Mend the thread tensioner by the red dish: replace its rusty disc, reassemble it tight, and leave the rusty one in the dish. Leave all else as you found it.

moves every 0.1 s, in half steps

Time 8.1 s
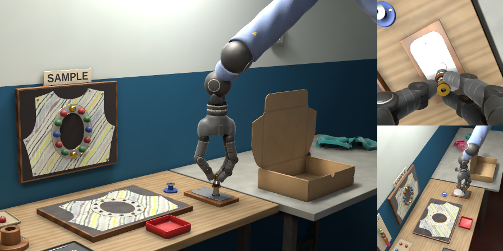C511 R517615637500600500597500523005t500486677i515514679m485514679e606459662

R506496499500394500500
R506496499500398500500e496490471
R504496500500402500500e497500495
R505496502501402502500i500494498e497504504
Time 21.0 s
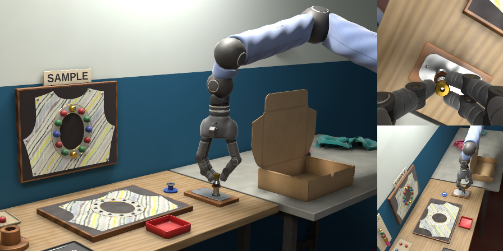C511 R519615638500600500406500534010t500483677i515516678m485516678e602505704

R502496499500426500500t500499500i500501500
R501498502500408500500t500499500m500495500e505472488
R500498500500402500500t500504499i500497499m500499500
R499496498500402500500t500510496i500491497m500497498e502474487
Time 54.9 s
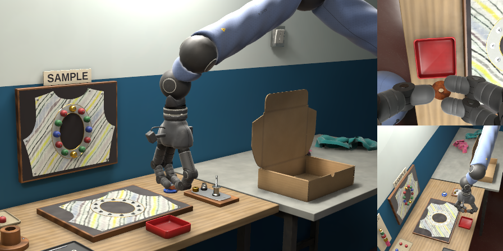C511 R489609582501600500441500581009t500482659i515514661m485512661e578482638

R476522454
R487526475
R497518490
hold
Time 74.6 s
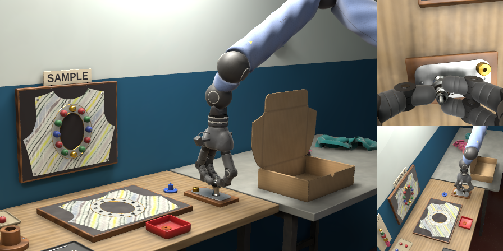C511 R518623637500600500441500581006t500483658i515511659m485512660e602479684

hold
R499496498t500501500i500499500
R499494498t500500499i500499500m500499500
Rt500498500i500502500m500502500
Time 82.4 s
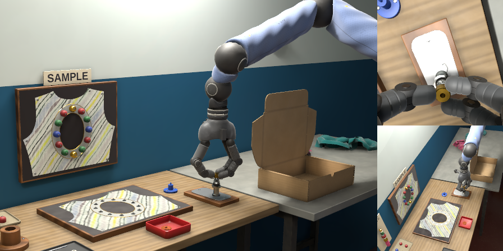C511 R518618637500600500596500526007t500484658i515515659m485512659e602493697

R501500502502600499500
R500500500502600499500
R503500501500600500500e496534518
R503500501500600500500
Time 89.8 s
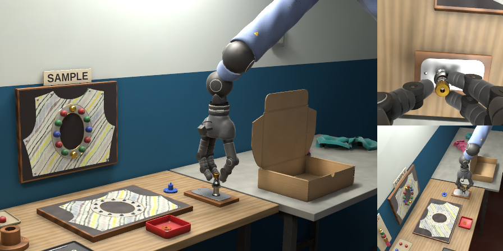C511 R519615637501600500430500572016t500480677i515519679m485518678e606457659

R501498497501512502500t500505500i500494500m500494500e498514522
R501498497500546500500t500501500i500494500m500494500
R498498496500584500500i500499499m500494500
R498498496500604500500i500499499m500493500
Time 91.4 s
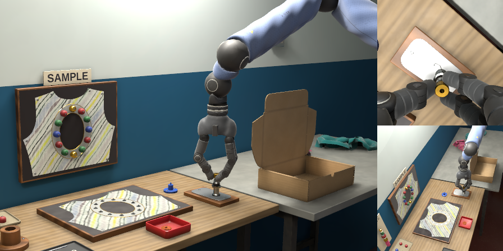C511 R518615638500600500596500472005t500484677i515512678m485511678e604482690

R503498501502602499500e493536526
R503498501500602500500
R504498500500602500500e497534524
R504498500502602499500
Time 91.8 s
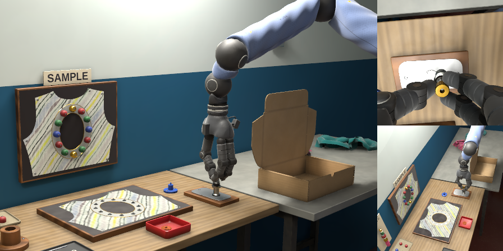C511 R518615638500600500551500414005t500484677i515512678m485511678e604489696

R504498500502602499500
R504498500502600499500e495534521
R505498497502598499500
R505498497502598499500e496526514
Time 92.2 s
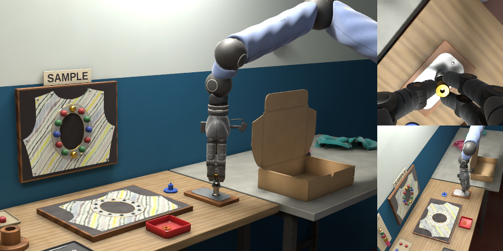C511 R518615638500600500479500402005t500484676i515513678m485511678e603496700

R505498497501598502500
R505498497501598502500
R504498495502598499500e493530513
R503498496502598499500
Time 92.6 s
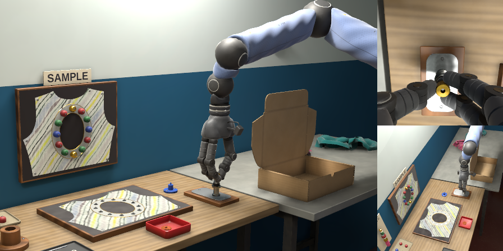C511 R519615638500600500419500441005t500485676i515513679m485512678e603502703

R502498495502598499500e493526508
R503498496500598500500
R500498496500598500500e493530508
R501498497502596499500
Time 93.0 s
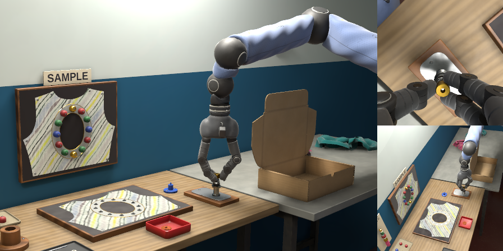C511 R519615638500600500400500510005t500485676i515513679m485511678e602507705

R501498497502564499500
R501498497500526500500
hold
R502498499500500500500
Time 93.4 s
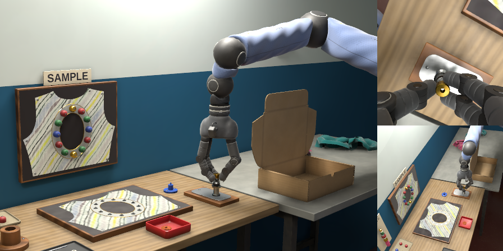C511 R519615637500600500407500538005t500485676i515513679m485511678e601510706

hold
Rt500511495i500490496m500491496e498496496
R502498499500496500500t500505498i500496498m500496498e501486493
R502498499500490500500t500499500i500501500m500501500e502478490
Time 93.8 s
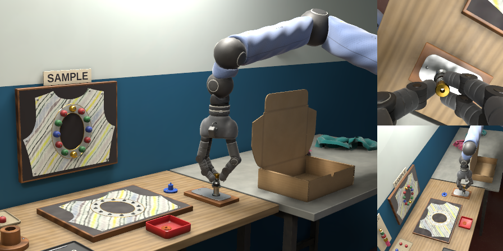C511 R519615637500600500407500537006t500484676i515513679m485511678e602508705

R502498499500462500500t500498500i500502500m500502500e502464483
R500498500500428500500t500497500i500503500m500503500e504460482
R500498500500408500500t500496500i500503500m500504500
R500498500500402500500t500496500i500504500m500508500e502474487
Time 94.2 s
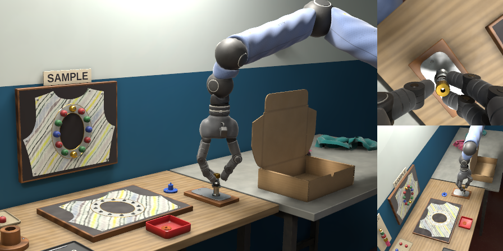C511 R519615638500600500401500485014t500480677i515518679m485515678e603501702

R500496500500402500500t500499500i500503499m500507500
R501496497500402500500i500501499m500504500e501474486
R499496498500402500500m500501500
R499496498500406500500m500499500e502474483
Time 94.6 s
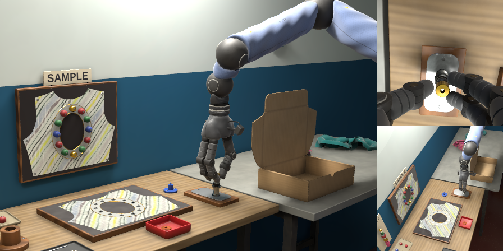C511 R519615638500600500429500429018t500480677i515520678m485520678e603494699

R500498500500410500500
R499496498500410500500e501490493
R499498498500408500500
R496498497500404500500
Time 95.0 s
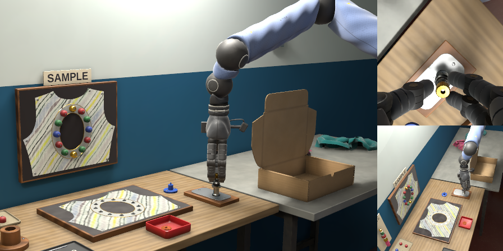C511 R519615639500600500498500400017t500480677i515519678m485519678e604491697

R498496496500402500500e499476480
R498496496500400500500
R500496496500398500500e500470475
R498498496500396500500
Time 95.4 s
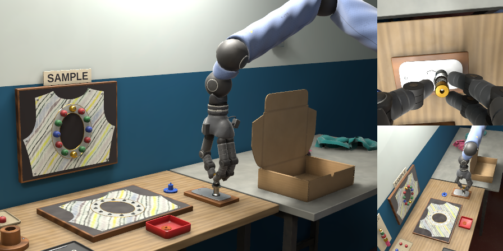C511 R518615638500600500566500425017t500480677i515519678m485519678e604484692

R500498496500398500500e499472473
R500496496500398500500
R500496496500398500500e500470470
R500496496500398500500
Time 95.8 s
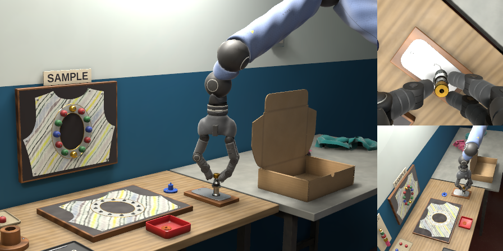C511 R518615638500600501600500491017t500480677i515519678m485519678e605477685

R502496495500398500500e501470468
R502496495498398501500
R502498495498398501500e500472466
R501496497500396500500
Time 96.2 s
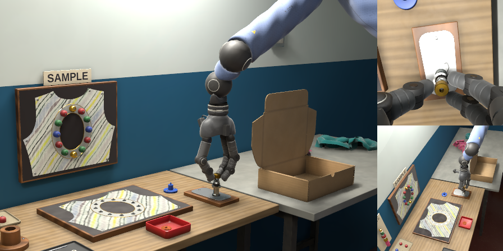C511 R518615637500600500578500562017t500480677i515519678m485519678e605470678

R503496496500394500500
R503496496500394500500e499472460
R503498496500394500500
R503496496500392500500
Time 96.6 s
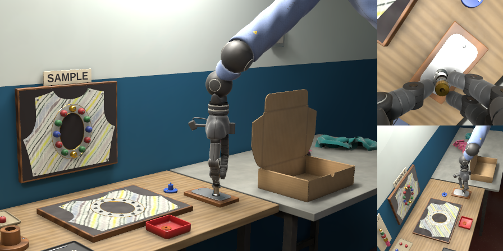C511 R518615637500600500511500599017t500480677i515519678m485519678e606463669

R504498498500392500500e498476454
R504496498500394500500
R504496498500394500500
R502496499500416500500
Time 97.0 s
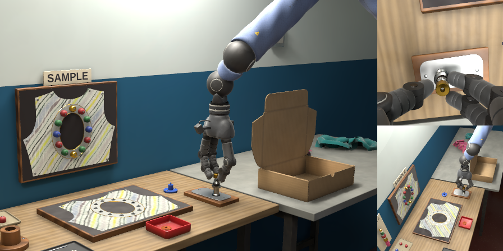C511 R519615637500600501438499578017t500480677i515519678m485519678e606457658

R502498499500458500500
hold
hold
hold
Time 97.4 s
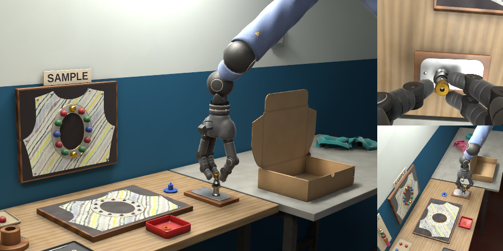C511 R519615637500600500430500572017t500480677i515519678m485519678e606456656

R501498497500506500500t500505500i500495500m500495500
R501498497500516500500e495514521
R500498496500550500500t500505500m500495500
R498498496500586500500t500499500i500499500m500495500
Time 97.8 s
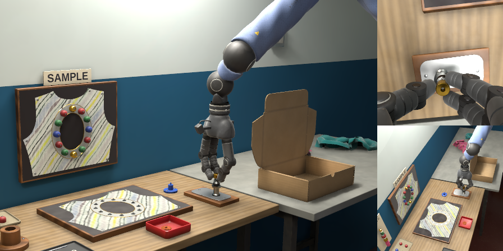C511 R519615637500600500451500587010t500483677i515516678m485515678e606458660

R498498496500604500500t500499500m500494500
R497498499500606500500m500494500
R497498499502606499500m500493500e493534542
R498498496502608499500t500506498i500496499m500496498
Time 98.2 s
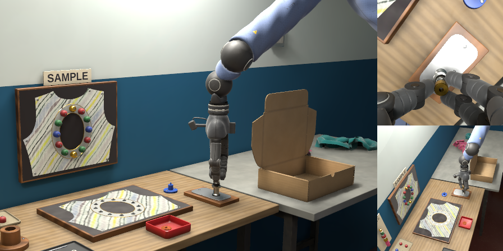C511 R518615637500600500527500596010t500481677i515516678m485511680e606464671

R498500496502606499500t500512495i500493497m500494496
R499500498500604500500t500516493i500489496m500490494e494536539
R498498501501602502500t500514494i500491497
R500496500503602501500
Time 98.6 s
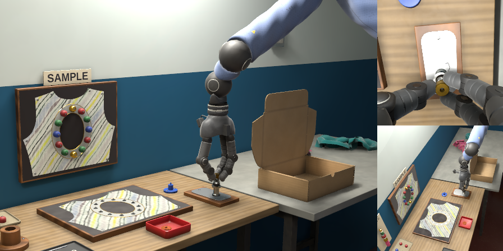C511 R518615637500600500586500551005t500484676i515513677m485511678e605471679

R500498500502602499500
R501498502500602500500e493536533
R501498502500602500500
R501498502502602499500
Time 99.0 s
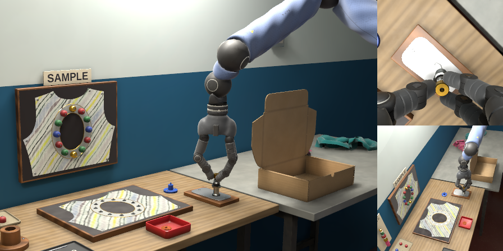C511 R518615638500600500597500477005t500484676i515513677m485511678e605478687

R503498501502602499500e494538528
R503498501503604501500
R505498502500602500500e495536525
R505498502500602500500
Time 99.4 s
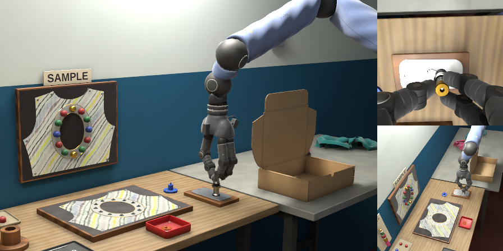C511 R518615638500600500555500417005t500484676i515513677m485511678e604486693

R504498500502602499500
R504498500502602499500e495534521
R506498499500600500500
R505498497502598499500e496530518
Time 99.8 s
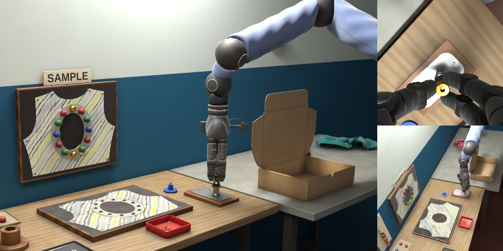C511 R518615639500600500484500401005t500485676i515514678m485511678e604493698

R505500497502598499500
R504498495502598499500e494530514
R504498495500596500500
R504500495500596500500e496530514
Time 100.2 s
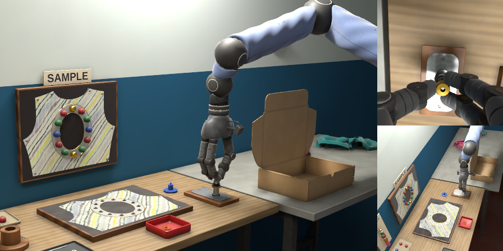C511 R519615638500600500423500437005t500485676i515514678m485511678e603499702

R504498495502598499500
R503498494502598499500i500490496m500489496
R502500495502598499500e491528509
R502500495502598499500
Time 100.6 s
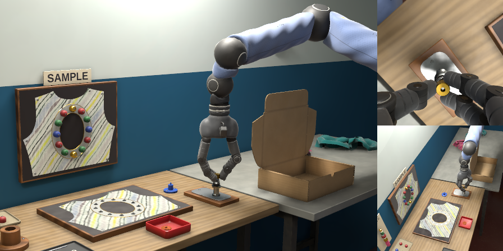C511 R519615638500600500400500504005t500485676i515514678m485511678e602504704

R500498496503590501500
R500498496501558502500
R501500497500522500500
hold
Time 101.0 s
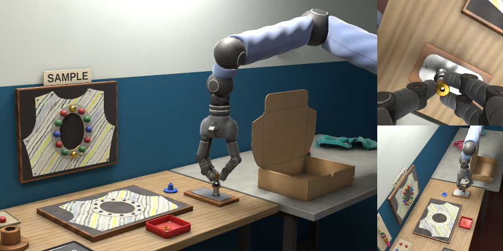C511 R519615638500600500408500538005t500485676i515514677m485511678e601508705

hold
R501498497500496500500t500506498i500495498m500495498e502486495
R501498497500486500500t500501500i500499500m500499500e504468486
R501498497500456500500t500499500i500501500m500502500e506458481
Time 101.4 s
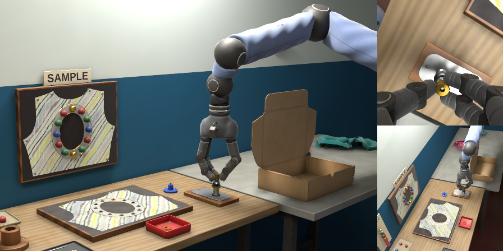C511 R519615638500600500405500531007t500484677i515515678m485512678e602504704

R502498499500424500500t500497500i500503500m500503500
R500498500500408500500t500496500i500504500m500504500e504472486
R500498500500402500500m500503500
R500498500500402500500t500499500e502474487
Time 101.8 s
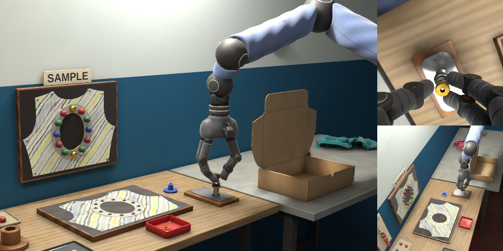C511 R519615638500600500407500464014t500480677i515518678m485515678e603497700

R500498500500402500500i500500499
R499496498500402500500i500499500e503474485
R499496498500408500500m500503500
R499496498499412498500e499494494
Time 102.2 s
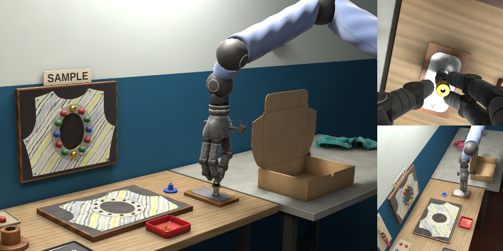C511 R519615638500600500445500417014t500480677i515518678m485516678e604491697

R499498498499410498500
R499498498500404500500
R498496496500400500500i500501500e500472479
R498496496500400500500
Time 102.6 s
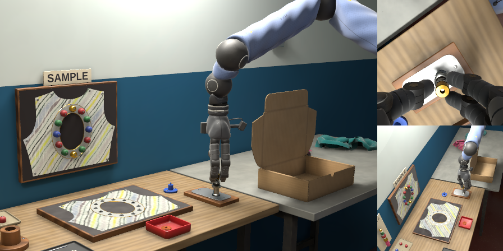C511 R518615638501600500521500402016t500480677i515518678m485519678e604487694

R498496496500398500500t500499500e500470475
R498498496500398500500
R500498496500398500500e501470472
R500496496498398501500
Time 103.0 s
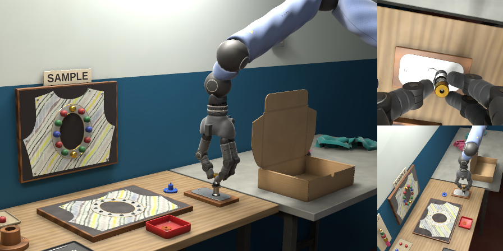C511 R518615638500600500582500443017t500479677i515519678m485519678e604480688

R500496496498398501500e502468470
R500496496500398500500
R500496496500398500500
R500496496500398500500e499474469
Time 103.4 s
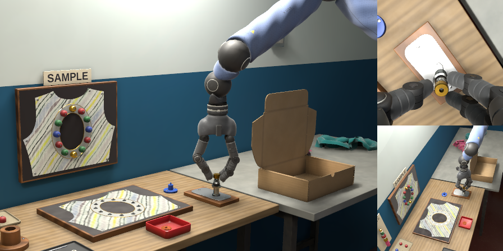C511 R518615637500600500599500515017t500479677i515519678m485519678e605473681

R502498495500398500500
R502496495498398501500e500470462
R502498495498396501500
R503496496500394500500
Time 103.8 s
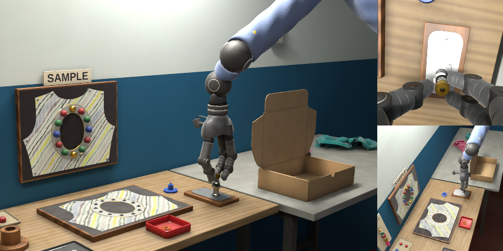C511 R518615637500600500568500573017t500479677i515519678m485519678e606466673

R503496496500394500500
R503496496500392500500e499474455
R504498498500392500500
R504496498500394500500e499476451
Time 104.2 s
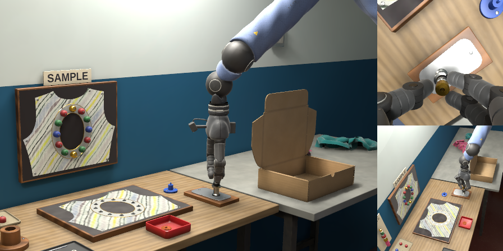C511 R519615637500600501485499599017t500479677i515519678m485519678e606460663

R504496498500398500500
R504496498500400500500
R502498499500426500500
R502498499500466500500
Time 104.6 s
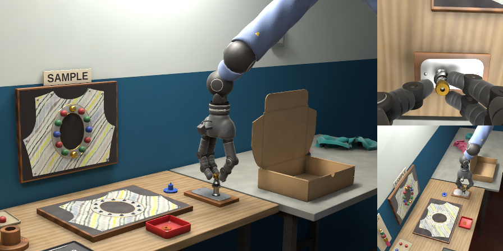C511 R519615637500600501431499572017t500479677i515519678m485519678e606455653

hold
hold
Rt500501500m500499500
R500498496500504500500t500505500i500495500m500494500e496510518
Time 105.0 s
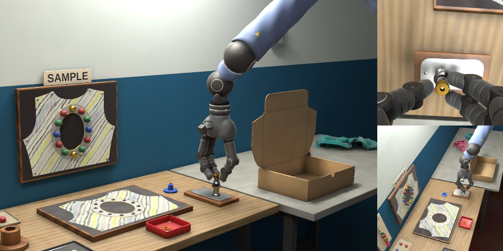C511 R519615637500600501431500572016t500480677i515519678m485518678e606455653

R500498496500514500500e496516531
R499498498500550500500t500505500m500494500
R499498498500586500500t500505500i500500501m500500499
R498498496500604500500t500504498i500498499m500496498
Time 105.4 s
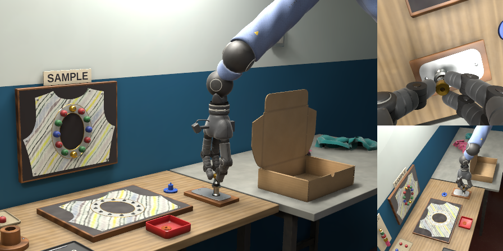C511 R519615637500600500468500595008t500484677i515515678m485515678e606458661

R498498496500606500500t500509496i500494498m500492497e494532548
R497498499500608500500t500513494i500489496m500488496
R497498499502608499500t500513494i500490496m500490496
R497498499502606499500t500514494i500490496m500490496e492536540
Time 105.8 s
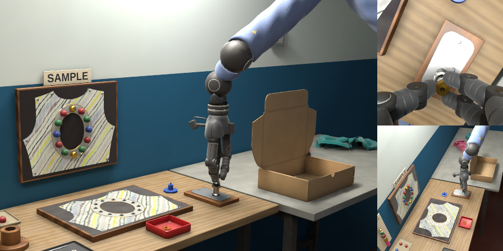C511 R518615637501600500546500589005t500485676i515513678m485512678e606465672

R497498499503604501500
R500498500501602502500
R501498502500602500500e495536539
R501498502500602500500
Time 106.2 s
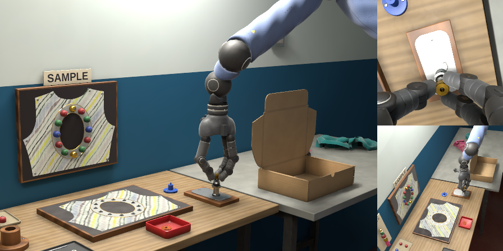C511 R518615637500600500594500533005t500485676i515513678m485512678e605472681

R500498500502602499500
R501498502502602499500e493536531
R503498501502602499500
R503498501502602499500e495536530
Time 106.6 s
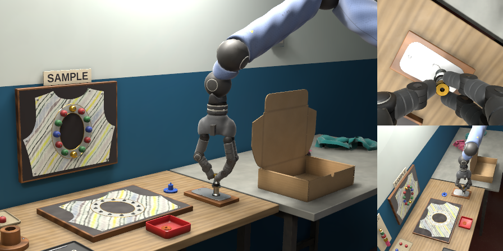C511 R518615638500600500591500459005t500485676i515513678m485512678e605479687

R503498501500602500500
R504498500500602500500e496534527
R504498500502602499500
R504498500502602499500
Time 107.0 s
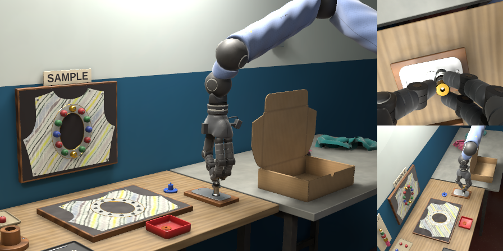C511 R518615638500600500538500408005t500485676i515513678m485512678e604486693

R506498499502602499500e494534523
R505498497502600499500
R505498497502598499500
R504498495500596500500e496532518
